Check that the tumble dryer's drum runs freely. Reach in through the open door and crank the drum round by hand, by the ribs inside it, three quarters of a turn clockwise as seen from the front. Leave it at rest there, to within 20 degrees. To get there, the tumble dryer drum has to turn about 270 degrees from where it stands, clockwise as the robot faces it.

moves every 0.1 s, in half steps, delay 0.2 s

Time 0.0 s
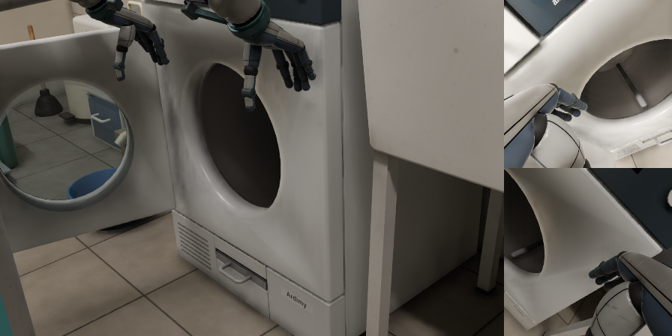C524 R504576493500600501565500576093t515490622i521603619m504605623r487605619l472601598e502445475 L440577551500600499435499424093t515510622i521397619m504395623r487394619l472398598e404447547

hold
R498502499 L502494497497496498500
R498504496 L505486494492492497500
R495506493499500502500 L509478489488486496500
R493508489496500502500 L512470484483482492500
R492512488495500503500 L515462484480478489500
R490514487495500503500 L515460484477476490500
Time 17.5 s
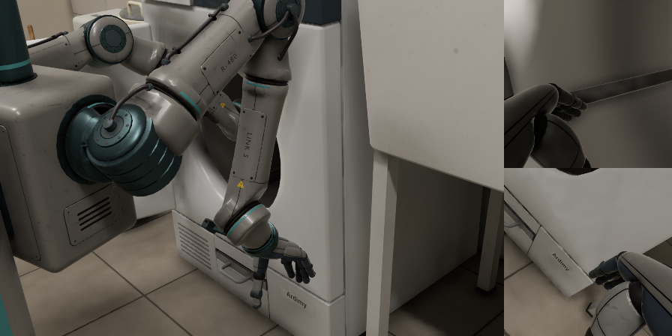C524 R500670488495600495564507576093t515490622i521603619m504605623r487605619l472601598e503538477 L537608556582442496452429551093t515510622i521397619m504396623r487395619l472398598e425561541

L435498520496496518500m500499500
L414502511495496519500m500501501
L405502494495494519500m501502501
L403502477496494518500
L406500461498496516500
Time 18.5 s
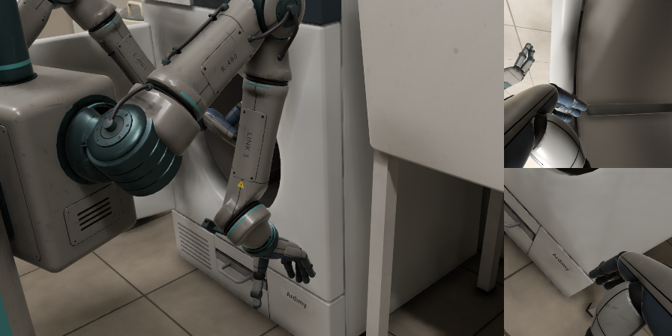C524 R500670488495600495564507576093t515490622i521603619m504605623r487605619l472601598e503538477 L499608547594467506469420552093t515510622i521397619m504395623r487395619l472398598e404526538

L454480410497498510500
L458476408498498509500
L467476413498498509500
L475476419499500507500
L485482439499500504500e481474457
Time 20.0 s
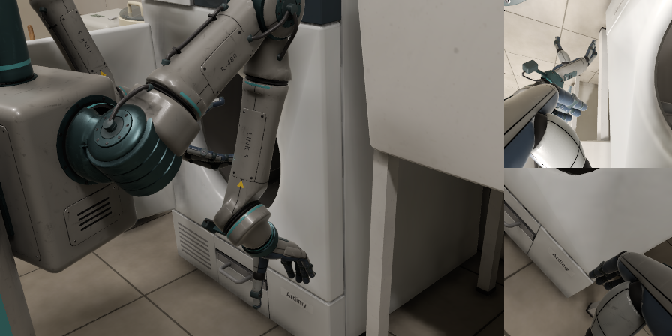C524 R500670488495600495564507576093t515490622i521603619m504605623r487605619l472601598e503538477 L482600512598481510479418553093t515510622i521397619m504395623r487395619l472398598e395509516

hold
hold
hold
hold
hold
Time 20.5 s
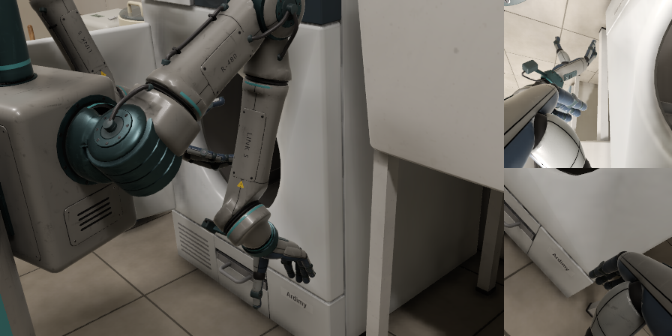C524 R500670488495600495564507576093t515490622i521603619m504605623r487605619l472601598e503538477 L482600512598481510479418553093t515510622i521397619m504395623r487395619l472398598e395509516

done
